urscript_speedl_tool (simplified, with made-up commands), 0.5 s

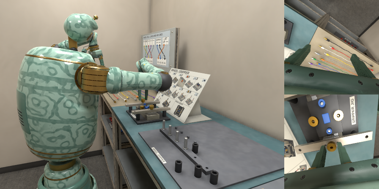R 7 294 1101, 0 100 0, -94 0 -35, 31. L -305 115 1269, 16 98 13, -65 0 76, 110. Base. Camera 388, 0 24 97, 100 0 0

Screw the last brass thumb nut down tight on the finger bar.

right: speedl(in_tool([0.001, 0.000, 0.000, 0.00, 0.01, -1.94]), a=5)
right: rq_move(182)
left: speedl(in_tool([0.000, 0.000, 0.000, 0.00, 0.00, 0.00]), a=5)
left: rq_move(0)
set_base([0.000, 0.000, 0.000])
